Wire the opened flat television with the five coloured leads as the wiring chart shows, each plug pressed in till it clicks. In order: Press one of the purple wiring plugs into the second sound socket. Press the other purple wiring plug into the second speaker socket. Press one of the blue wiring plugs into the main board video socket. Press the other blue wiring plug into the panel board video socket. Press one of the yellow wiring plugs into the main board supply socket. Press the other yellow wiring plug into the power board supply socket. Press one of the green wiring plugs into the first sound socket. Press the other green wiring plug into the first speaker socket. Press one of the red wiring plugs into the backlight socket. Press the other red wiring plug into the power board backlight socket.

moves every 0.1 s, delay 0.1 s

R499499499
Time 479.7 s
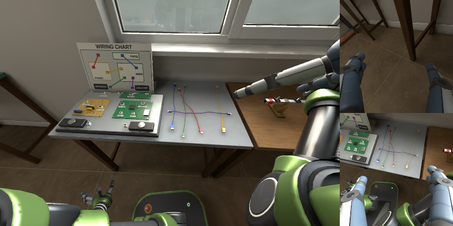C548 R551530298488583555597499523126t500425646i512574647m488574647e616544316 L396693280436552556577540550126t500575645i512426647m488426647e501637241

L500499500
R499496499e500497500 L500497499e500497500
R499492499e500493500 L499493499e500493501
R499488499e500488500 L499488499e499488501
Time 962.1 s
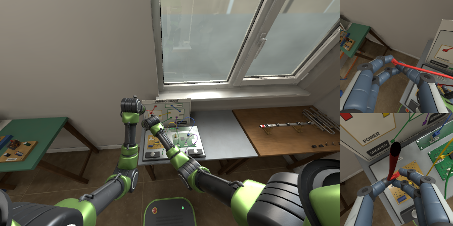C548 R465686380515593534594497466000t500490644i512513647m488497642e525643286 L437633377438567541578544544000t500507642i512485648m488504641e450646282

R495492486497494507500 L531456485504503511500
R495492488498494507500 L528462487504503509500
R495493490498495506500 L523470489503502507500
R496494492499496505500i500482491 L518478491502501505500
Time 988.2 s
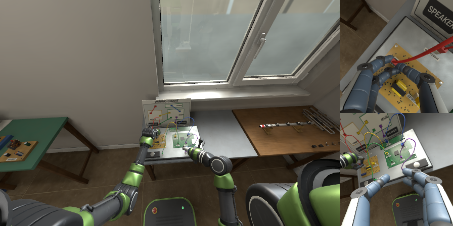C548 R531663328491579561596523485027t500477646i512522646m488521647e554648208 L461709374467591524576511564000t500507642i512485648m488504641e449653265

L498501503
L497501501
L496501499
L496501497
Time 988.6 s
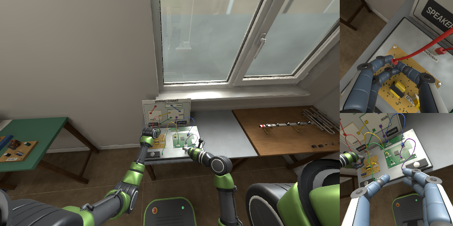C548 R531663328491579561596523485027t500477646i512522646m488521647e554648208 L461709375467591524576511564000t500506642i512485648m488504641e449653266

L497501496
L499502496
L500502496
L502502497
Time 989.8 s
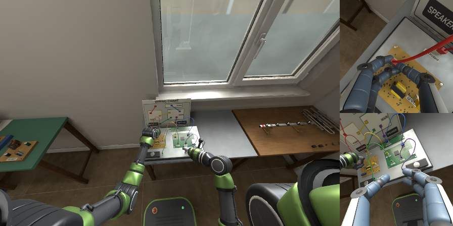C548 R531663328491579561596523485027t500477646i512522646m488521647e554648209 L461710374467591524576511564000t500506642i512485648m488504641e449653265

L500504498
L500505498
L500506498
L500507498
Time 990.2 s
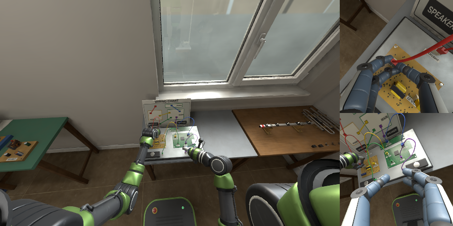C548 R531663328491579561596523485027t500477646i512522646m488521647e554648209 L461710374467591524576511564000t500506642i512485648m488504641e449653265

L500507498
L500508498
hold
L500507498499500500500
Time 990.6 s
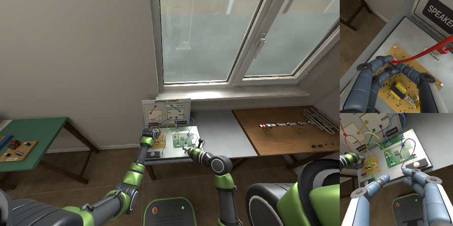C548 R531663328491579561596523485027t500477646i512522646m488521647e554648209 L461711375467591524576511564000t500506641i512485648m488504641e449653266

Lt500478487
hold
L499506497
hold
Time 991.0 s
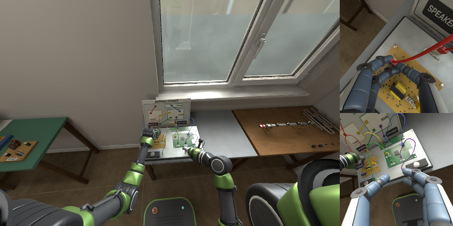C548 R531663328491579561596523485027t500477646i512522646m488521647e554648209 L461711375466591524576511564000t500506641i512485648m488504641e449653266

hold
L499507497
hold
L499508497
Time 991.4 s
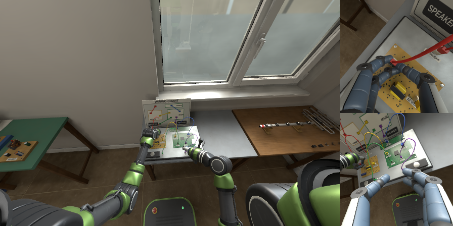C548 R531663328491579561596523485027t500477646i512522646m488521647e554648209 L461711375466591524576511564000t500506641i512485648m488504641e449653266

L499509497
hold
hold
hold
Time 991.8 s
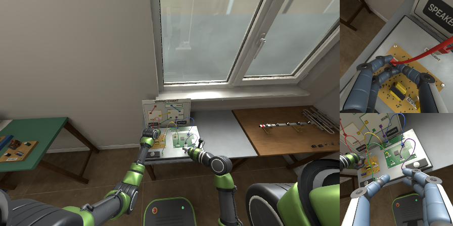C548 R531663328491579561596523485027t500477646i512522646m488521647e554648209 L461711375466591524576511564000t500505641i512485648m488504641e449653266

hold
L499505498t500485492i500523490m500508495
L499502498t500496498i500507498m500502499
L499500498t500501500i500499500m500499500
L499498498t500502500i500498500m500498500
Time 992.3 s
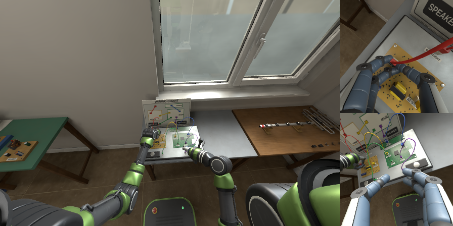C548 R531663328491579561596523485027t500477646i512522646m488521647e554648209 L461711374467591524576511564000t500507642i512484648m488503641e449653265

L499498499t500502500i500497500m500497500
L499498499t500504500i500496499m500495501
Lt500510502i500494499m500482504
Lt500511503i500497499m500481505
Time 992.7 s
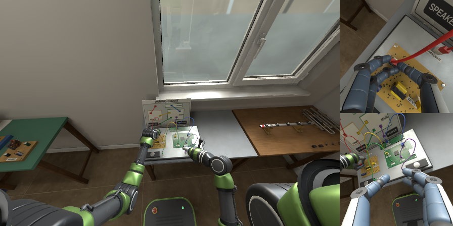C548 R531663327491579561596523485027t500477646i512522646m488521647e554648208 L461711374467591523576512564004t500511642i512480648m488499641e449653265

Lt500509503m500480505
Lm500486503
Lt500503501m500494501
hold
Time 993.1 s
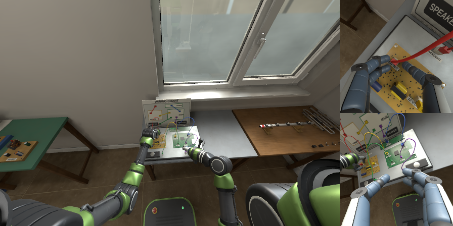C548 R531663327491579561596523485027t500477646i512522646m488521647e554648208 L461711374467591523576512564025t500521645i512478647m488479646e449653265

L500497498
L499489493
L498478486
L495466474
L492458462
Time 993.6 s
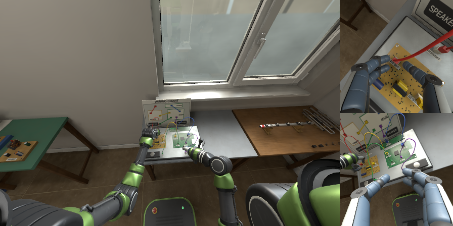C548 R531663327491579561596523485027t500477646i512522646m488521647e554648208 L461707372467591524576511564027t500522645i512478647m488478646e448654261

L488458450502501500500
L483462442503503499500
L479469437504505498500
L475474434504507497500
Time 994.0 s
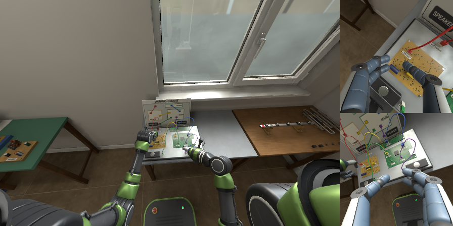C548 R531663327491579561596523485027t500477646i512522646m488521647e554648208 L457695357468591526578509562027t500522645i512478647m488478646e445656245

L475479432504510496500
L476481431504512496500
L480482430505514495500
L485481430507515494500
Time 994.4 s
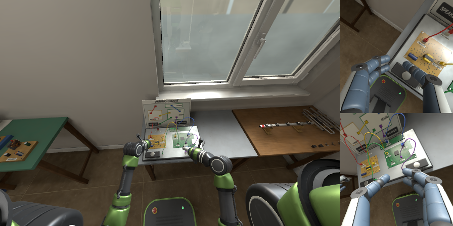C548 R531663328491579561596523485027t500477646i512522646m488521647e554648209 L450689339474591532583504556027t500522645i512478647m488478646e443656228

L493478431510516493500
L501474433513516492500
L507471442515513492500
L508476459513509493500
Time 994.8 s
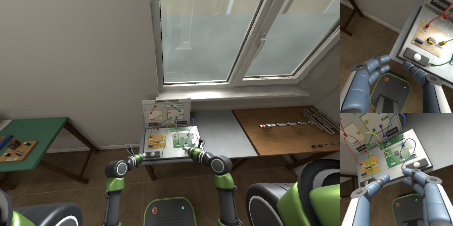C548 R531663328491579561596523485027t500477646i512522646m488521647e554648209 L447682318487589544591493541027t500522645i512478647m488478646e448649202

L506484478
hold
hold
L500500500
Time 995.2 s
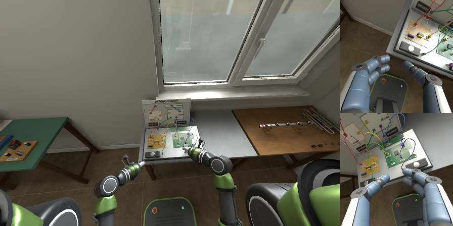C547 R531663328491579561596523485027t500477646i512522646m488521647e554648209 L449676309496584555593484532027t500522645i512478647m488478646e457641190

hold
hold
hold
hold
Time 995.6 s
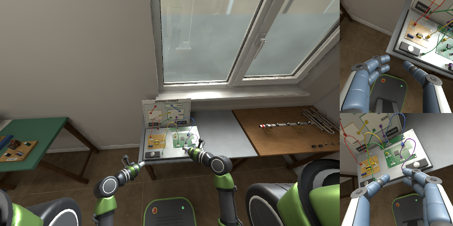C548 R531663328491579561596523485027t500477646i512522646m488521647e554648209 L450676308496584555593483532027t500522645i512478647m488478646e457641189

L500501500
L499501501
hold
hold
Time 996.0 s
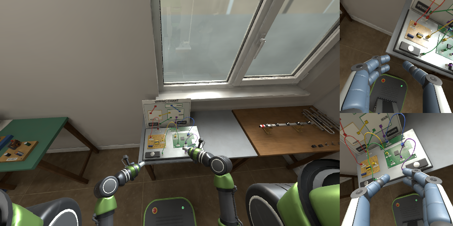C548 R531663328491579561596523485027t500477646i512522646m488521647e554648209 L450676308496584555593483532027t500522645i512478647m488478646e457641189

hold
hold
hold
hold
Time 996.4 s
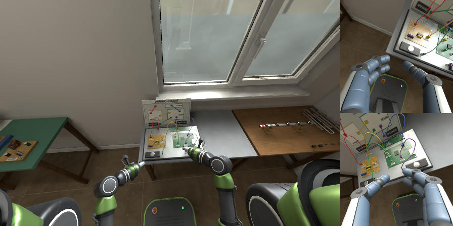C548 R531663328491579561596523485027t500477646i512522646m488521647e554648209 L449676309496584555593483532027t500522645i512478647m488478646e457641190

hold
hold
hold
hold
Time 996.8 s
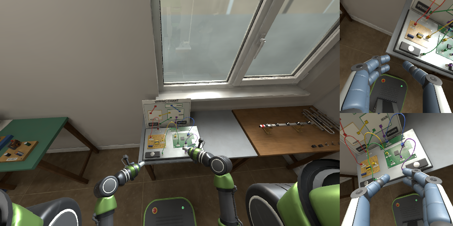C548 R531663328491579561596523485027t500477646i512522646m488521647e554648209 L449676309496584555593483532027t500522645i512478647m488478646e457641190

done
